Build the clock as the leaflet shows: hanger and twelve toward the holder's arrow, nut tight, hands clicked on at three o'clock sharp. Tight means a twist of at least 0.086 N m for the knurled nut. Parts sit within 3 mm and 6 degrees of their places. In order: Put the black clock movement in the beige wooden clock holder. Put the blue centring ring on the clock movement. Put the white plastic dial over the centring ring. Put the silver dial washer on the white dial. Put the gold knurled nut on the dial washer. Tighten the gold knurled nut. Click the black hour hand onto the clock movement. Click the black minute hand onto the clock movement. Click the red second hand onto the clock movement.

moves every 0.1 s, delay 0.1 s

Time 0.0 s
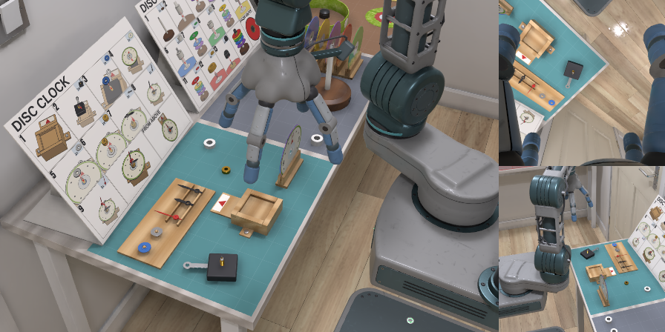C543 R510646425500600500454500411160t500407658i593500658m500593658r407500658e565590470

hold
R500497500
R500490500e500491500
R500482500e500482500
R500478500e500477500
R500481500e500479500
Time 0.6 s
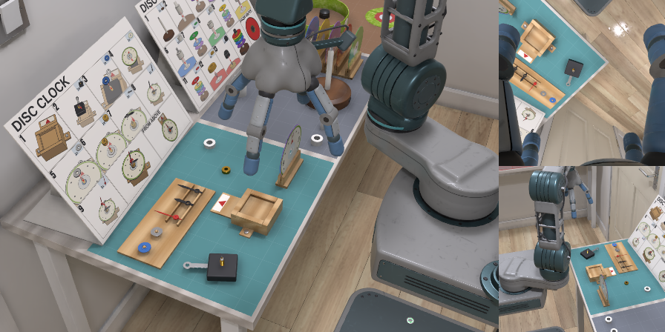C543 R510640425500600500454500411160t500407658i593500658m500593658r407500658e565584470

R500488500e500486500
hold
hold
hold
hold
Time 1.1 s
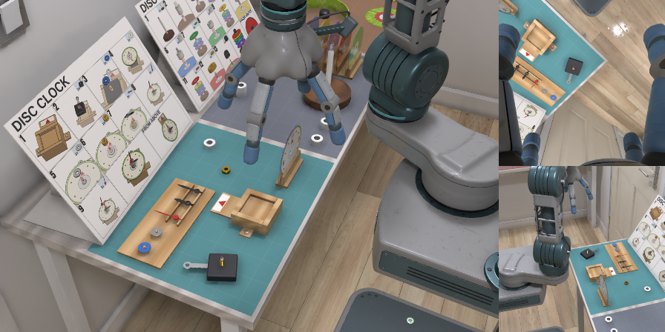C543 R510637425500600500454500411160t500407658i593500658m500593658r407500658e565580470

hold
B500500495
B500500486
B500500474
R500500501 B500500463
B500500454
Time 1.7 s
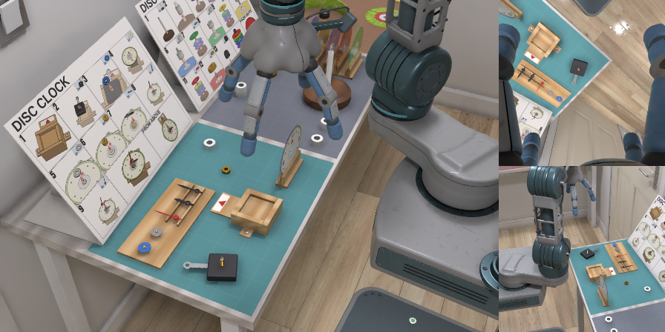C543 R510637432500600500448500415160t500407658i593500658m500593658r407500658e568580473

R500500501 B500500446
B499500438
B499500432
B500500427
B500500424
